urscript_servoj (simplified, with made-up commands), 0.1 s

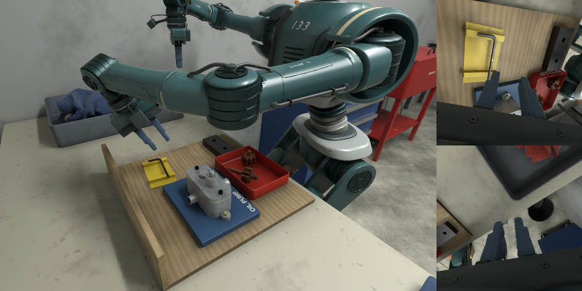R joints 101 66 -83 115 -78 104 51, 392 -290 225, -1 0 -100, 0 -100 0, 18. L joints 83 16 -84 61 -73 105 -28, 482 78 113, -46 -10 -88, -86 -21 47, 30. Torso joints 356. Base. Camera 453 654 432, -19 -84 -51, -98 21 1
right: servoj([1.7591, 1.1438, -1.4476, 2.0023, -1.3683, 1.8068, 0.8827])
right: rq_move(214)
left: servoj([1.4557, 0.2822, -1.4715, 1.0733, -1.2791, 1.8361, -0.4928])
left: rq_move(186)
set_torso([0.356])
set_base([0.000, 0.000, 0.0000])

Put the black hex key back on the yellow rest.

right: servoj([1.7544, 1.1464, -1.4499, 2.0056, -1.3733, 1.8010, 0.8820])
left: servoj([1.5347, 0.4007, -1.4984, 1.2917, -1.1705, 1.8284, -0.3784])
left: rq_move(180)
set_torso([0.358])
set_base([0.000, 0.000, 0.0003])
